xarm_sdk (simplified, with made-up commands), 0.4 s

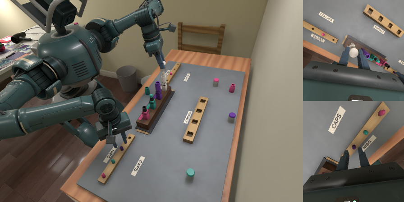R 430 -254 69, -1 0 -100, -65 -76 1, 28. L 459 101 199, 24 8 -97, 29 -96 -1, 24. Base. Camera 752 -512 604, -39 63 -67, 89 43 -11
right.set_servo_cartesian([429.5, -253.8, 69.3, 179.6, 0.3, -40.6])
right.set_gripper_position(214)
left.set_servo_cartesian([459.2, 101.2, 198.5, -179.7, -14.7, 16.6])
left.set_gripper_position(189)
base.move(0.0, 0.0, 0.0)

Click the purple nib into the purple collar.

right.set_servo_cartesian([429.2, -256.3, 64.8, 179.5, 0.2, -40.4])
right.set_gripper_position(176)
left.set_servo_cartesian([459.4, 101.6, 197.5, -179.7, -14.8, 16.6])
left.set_gripper_position(104)
base.move(-0.1, 0.1, 0.0)
